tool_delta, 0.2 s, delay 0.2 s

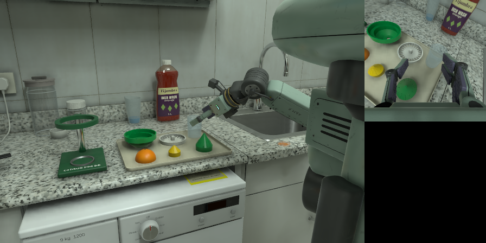R 64 238 871, -57 56 60, 61 -20 77, 78. Base. Camera 1241, 0 28 96, 100 1 0

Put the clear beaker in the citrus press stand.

R492531510494510527500 B500500500
